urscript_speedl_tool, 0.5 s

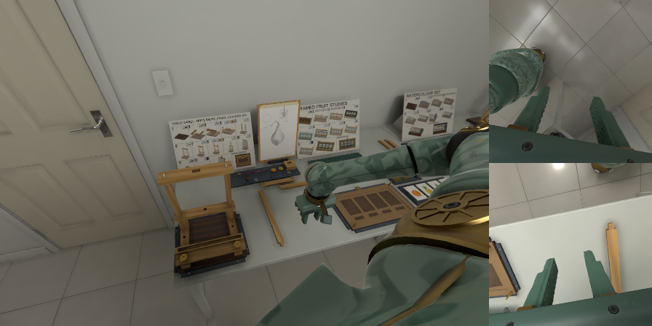R 228 597 377, 9 100 2, -96 9 -26, 36. L -515 396 -47, 1 100 -1, -71 1 70, 54. Base. Head -35 42. Camera 765, 0 67 74, 100 0 0

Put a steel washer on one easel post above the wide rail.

speedl(in_tool([0.095, -0.140, 0.147, -0.10, 0.02, 0.82]), a=5) # right
rq_move(181) # right
speedl(in_tool([0.000, 0.000, 0.000, 0.00, 0.00, 0.00]), a=5) # left
rq_move(129) # left
set_base([0.000, 0.000, 0.000])
set_head([0.00, 0.00])
